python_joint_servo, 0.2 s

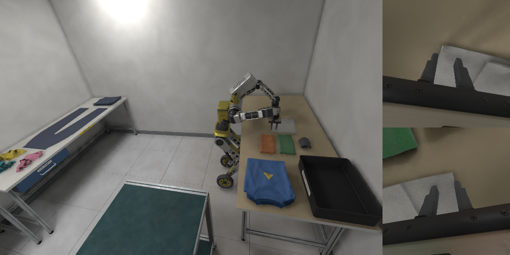R joints 110 18 -117 97 -72 68 -15, 430 -48 834, 0 0 -100, -100 7 0, 31. L joints 112 38 -120 101 -76 71 140, 451 177 838, 0 0 -100, 100 -9 0, 31. Torso joints 299. Base. Camera 148 -1687 1913, -29 79 -54, 96 26 -13
right.servo_j([1.924, 0.309, -2.046, 1.687, -1.253, 1.192, -0.262])
right.gripper.move(0.031)
left.servo_j([1.953, 0.668, -2.101, 1.762, -1.318, 1.246, 2.451])
left.gripper.move(0.031)
torso.move(0.299)
base.move(0.000, 0.000, 0.000)

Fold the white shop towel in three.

right.servo_j([1.925, 0.303, -2.069, 1.684, -1.250, 1.170, -0.267])
left.servo_j([1.940, 0.665, -2.106, 1.758, -1.329, 1.233, 2.452])
